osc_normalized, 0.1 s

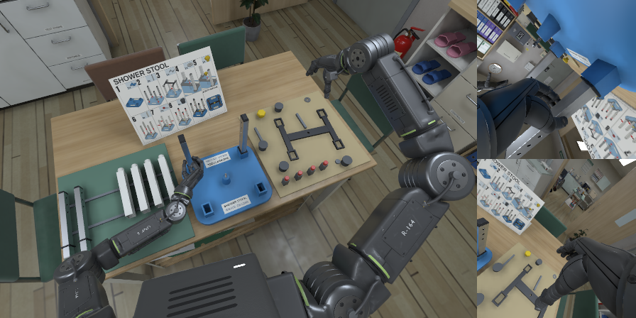R 595 -400 1149, 0 0 -100, 99 16 0, 81, tips 13 -10 103, 18 89 104, 3 90 105, -11 90 102, -24 88 86. L 576 32 876, 99 13 1, -13 99 2, 20, tips 13 -23 104, 19 -56 105, 5 -56 105, -9 -36 47, -18 -35 43. Base. Camera 130 -31 1683, 45 -13 -88, -24 -97 2

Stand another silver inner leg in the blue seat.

[0.000, 0.000, 0.000, 0.000, 0.000, 0.000, -1.00, 0.000, 0.000, 0.000, 0.000, 0.000, 0.000, 0.000, 0.000, 0.000, 0.000, 0.000, 0.000, 0.000, 0.000, 0.000, -0.064, 0.000, 0.028, 0.000, 0.000, 0.000, 0.19, 0.000, 0.010, 0.000, 0.000, 0.000, 0.000, 0.000, -0.011, 0.000, 0.000, 0.000, 0.000, -0.001, -0.003, 0.010, 0.000, 0.000, 0.000]
